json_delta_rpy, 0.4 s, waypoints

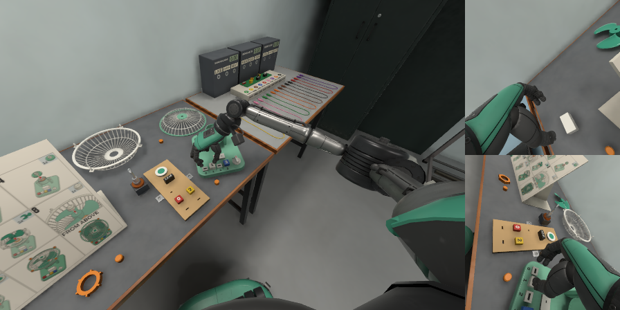R 517 -73 82, 1 0 -100, 16 99 0, 31, tips 15 24 124, 24 70 126, 6 70 125, -10 40 66, -21 39 60. L 296 761 164, 0 0 -100, -92 -40 0, 62, tips 15 -8 124, 24 -86 126, 6 -85 125, -10 -40 66, -21 -40 59. Base. Camera 120 -26 529, 65 -23 -72, -30 -95 3

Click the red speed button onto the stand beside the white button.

{"right": {"position": {"x": -45.3, "y": 62.0, "z": 12.6}, "rotation": {"roll": 0.1, "pitch": -0.2, "yaw": -27.3}, "thumb": {"thumb_x": 0.0, "thumb_y": -0.2, "thumb_z": 0.0}, "index": {"index_x": 0.0, "index_y": 0.1, "index_z": 0.0}, "middle": {"middle_x": 0.0, "middle_y": 0.1, "middle_z": 0.0}, "ring": {"ring_x": 0.0, "ring_y": 0.1, "ring_z": 0.0}, "little": {"little_x": 0.2, "little_y": -0.1, "little_z": 0.1}}, "left": {"position": {"x": -0.2, "y": 0.2, "z": -0.2}, "thumb": {"thumb_x": 0.0, "thumb_y": 0.2, "thumb_z": 0.0}, "index": {"index_x": 0.0, "index_y": -0.2, "index_z": 0.0}, "middle": {"middle_x": 0.0, "middle_y": -0.2, "middle_z": 0.0}, "ring": {"ring_x": -0.1, "ring_y": -0.1, "ring_z": 0.2}, "little": {"little_x": 0.4, "little_y": 0.0, "little_z": 0.0}}}
